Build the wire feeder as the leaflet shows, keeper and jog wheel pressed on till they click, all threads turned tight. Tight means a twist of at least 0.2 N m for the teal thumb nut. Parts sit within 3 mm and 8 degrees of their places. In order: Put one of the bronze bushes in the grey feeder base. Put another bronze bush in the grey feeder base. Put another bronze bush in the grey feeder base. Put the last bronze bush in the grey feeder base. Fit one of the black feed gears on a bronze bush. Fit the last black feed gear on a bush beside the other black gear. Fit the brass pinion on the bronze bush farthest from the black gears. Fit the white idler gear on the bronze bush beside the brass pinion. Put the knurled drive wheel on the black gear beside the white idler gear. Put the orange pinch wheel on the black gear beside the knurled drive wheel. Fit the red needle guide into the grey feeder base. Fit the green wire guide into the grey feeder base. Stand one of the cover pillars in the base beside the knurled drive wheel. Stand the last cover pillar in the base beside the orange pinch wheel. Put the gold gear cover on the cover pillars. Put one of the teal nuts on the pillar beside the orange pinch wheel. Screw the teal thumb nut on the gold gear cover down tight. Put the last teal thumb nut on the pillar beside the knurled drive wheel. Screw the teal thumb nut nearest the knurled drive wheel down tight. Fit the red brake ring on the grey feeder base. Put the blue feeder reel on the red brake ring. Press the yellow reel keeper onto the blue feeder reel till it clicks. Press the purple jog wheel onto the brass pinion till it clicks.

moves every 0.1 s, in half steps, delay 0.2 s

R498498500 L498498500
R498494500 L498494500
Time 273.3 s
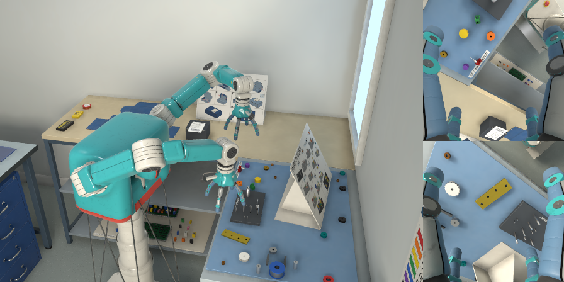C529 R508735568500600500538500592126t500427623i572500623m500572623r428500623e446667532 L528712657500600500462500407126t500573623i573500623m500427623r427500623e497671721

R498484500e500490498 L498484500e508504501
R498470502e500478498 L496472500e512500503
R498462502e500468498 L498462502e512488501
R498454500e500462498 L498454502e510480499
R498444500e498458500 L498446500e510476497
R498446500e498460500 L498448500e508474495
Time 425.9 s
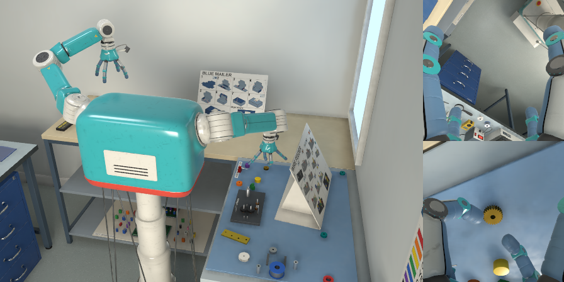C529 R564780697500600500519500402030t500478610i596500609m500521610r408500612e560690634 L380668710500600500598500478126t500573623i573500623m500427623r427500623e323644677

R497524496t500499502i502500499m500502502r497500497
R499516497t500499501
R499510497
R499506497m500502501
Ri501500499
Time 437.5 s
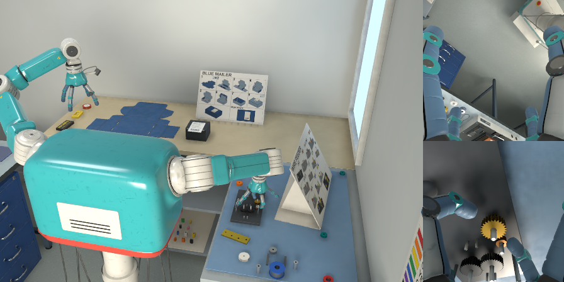C529 R545781620500600500527500404049t500469611i596500608m500531612r406500610e545690558 L364668637500600500597500478126t500573623i573500623m500427623r427500623e307644604

R500470496500502500500r498500498
R498450490500506500500
R495438479500512500500
R492448464500522500500
R488468446500530500500
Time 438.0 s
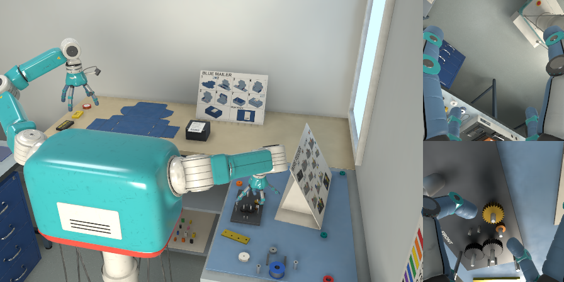C529 R545772618500600500522500402049t500469611i596500609m500531612r406500611e549683555 L364669637500600500597500478126t500573623i573500623m500427623r427500623e307644604

R479486423500524500500r498500498
R473498406
R471504401499494502500
R469508397499484502500r498500498
R469510400499478502500e519482447
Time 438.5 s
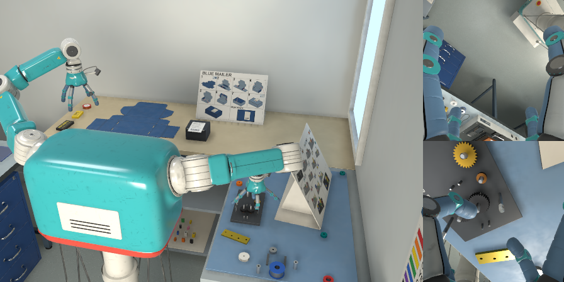C529 R539769597501600500509500400049t500469611i596500609m500531612r407500611e558675539 L364668637500600500597500478126t500573623i573500623m500427623r427500623e307644604

R468510402499476502500e516484449
R468510399499476502500r498500498e514488448
R470510398500474500500e512486452
R472512399500474500500r498500498
R473512402499476502500r496500496 L501496498
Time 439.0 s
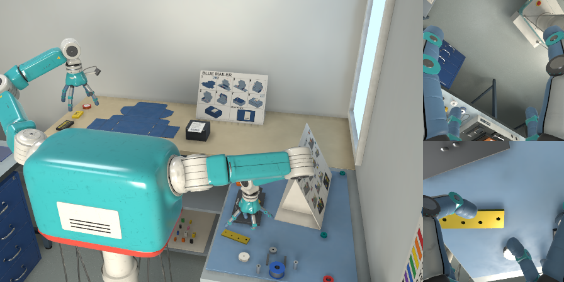C529 R531772570501600500531500405049t500469611i596500609m500531612r408500612e563671525 L364669637500600500597500478126t500573623i573500623m500427623r427500623e307644604

R477512411499478502500
R482512423500480500500
R486508441500484500500
R489506456499488502500
R495502475
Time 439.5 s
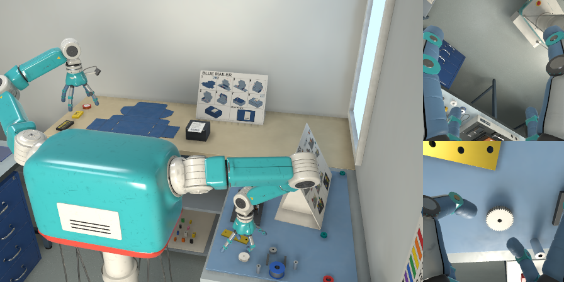C529 R525776548500600500549500413049t500469611i596500609m500531612r408500612e564671514 L364668636500600500597500478126t500573623i573500623m500427623r427500623e307644604

hold
hold
hold
hold
hold
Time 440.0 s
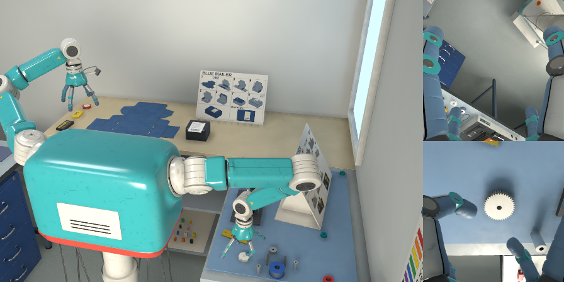C529 R525777544500600500552500414049t500469611i596500609m500531612r408500612e564671513 L364668637500600500597500478126t500573623i573500623m500427623r427500623e307644604

R500500500
hold
hold
hold
R504508500t500501500m500498499
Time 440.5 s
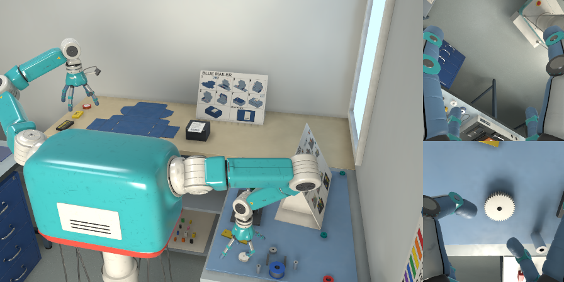C529 R525777545500600500552500414049t500469611i596500609m500531612r408500612e564671513 L364668637500600500597500478126t500573623i573500623m500427623r427500623e307644604

R509520500t500504500i498500502m500494498r497500497
R508530498t500501500i501500500m500498499r496500496
R505534498t500503499i498500502m500494498r497500498
R503528499t500499500i501500499m500502501
R500518500r497500497
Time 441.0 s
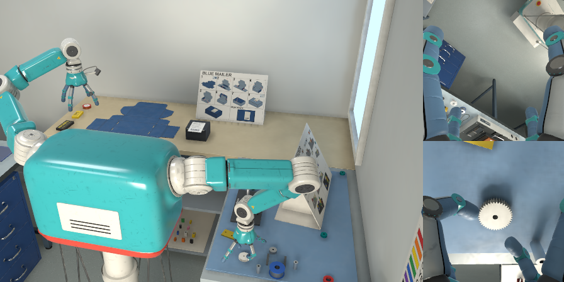C529 R526784545500600500551500414043t500471611i596500609m500527610r408500612e564675515 L364668637500600500597500478126t500573623i573500623m500427623r427500623e307644604

R500512500r497500497
R500508500
hold
hold
hold
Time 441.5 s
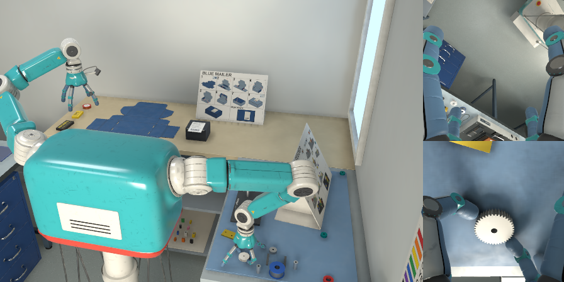C529 R526787545500600500551500414046t500470611i594500610m500529611r404500608e563678516 L364668637500600500597500478126t500573623i573500623m500427623r427500623e307644604

Rt500507500i502500498m500495500
Rt500509500
Rt500506500m500495500
Rt500504500m500495500
Rt500500498m500497498r501500501
Rt500503497i499500500m500493496r503500503
Rt500506496i497500503m500489494r505500504
Ri495500504r505500504
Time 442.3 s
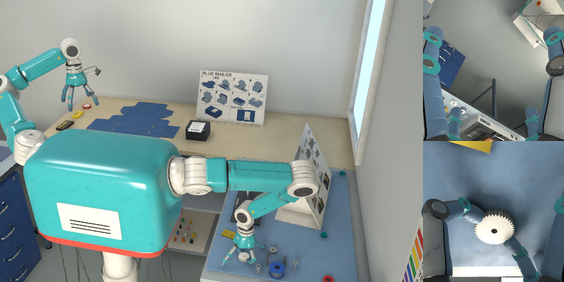C529 R526787545500600500551500414035t500477611i594500610m500525611r404500609e563678516 L364668637500600500597500478126t500573623i573500623m500427623r427500623e307644604

R499494497t500507497i495500504r505500504
R499486497i495500504r505500504e501488503
R502478505r505500504
R503468515501498498500i497500502r506500504
R508468536500496500500r506500504
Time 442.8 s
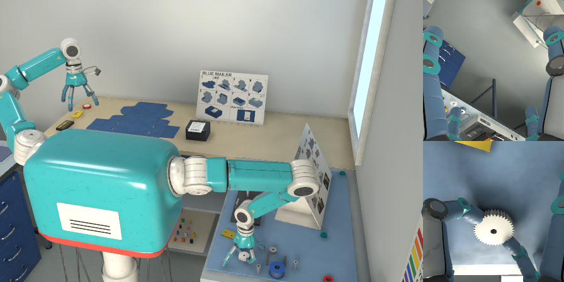C529 R527785545500600500551500414034t500477611i587500616m500524610r411500615e564676516 L364668637500600500597500478126t500573623i573500623m500427623r427500623e307644604

R516472563500494500500
R521476584500494500500i498500501r504500503
R524476596500496500500
R526474600500500500500i498500501r501500500e492496550
R526472600501506498500i497500502r498500498e490492553
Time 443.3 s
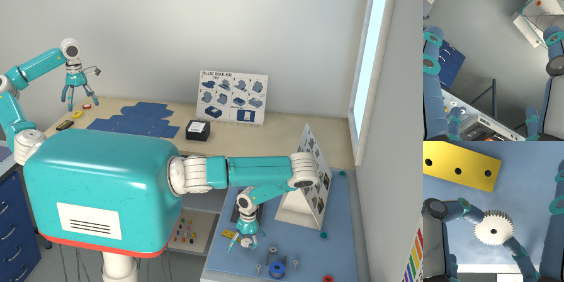C529 R530778561500600500555500416034t500477611i584500618m500524610r418500619e563673523 L364668637500600500597500478126t500573623i573500623m500427623r427500623e307644604

R524472599501516498500
R524472599501524498500
R524472599500522500500
R524476599i501500499
R523480594503496499500
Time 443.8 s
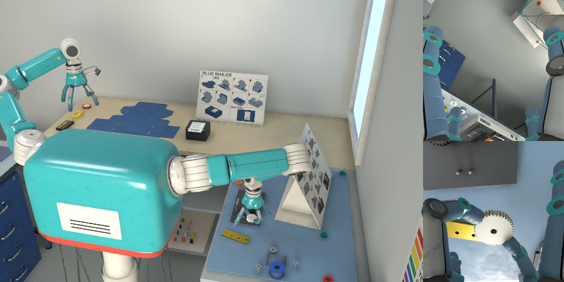C529 R537771589500600500544500410034t500477611i581500620m500524610r420500621e559673538 L364668637500600500597500478126t500573623i573500623m500427623r427500623e307644604

R521484579501484498500
R517486561501480498500t500507496i498500501
R511490542501482498500
R507494524503488499500
R502496508
